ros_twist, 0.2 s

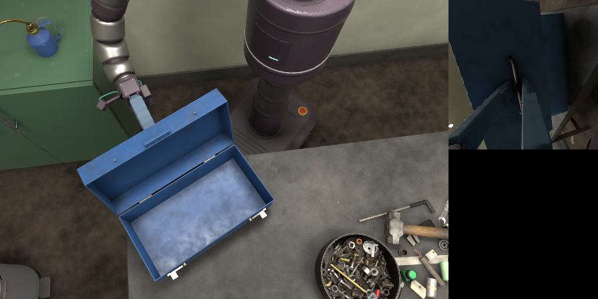R 560 -77 200, 40 89 -20, -7 -19 -98, 27. Camera 729 275 1134, -27 -20 -94, -61 79 1

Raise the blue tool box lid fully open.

twist: {linear: {x: -0.003, y: -0.004, z: -0.004}, angular: {x: 0.00, y: 0.00, z: 0.00}}
gripper: {position: 0.028}
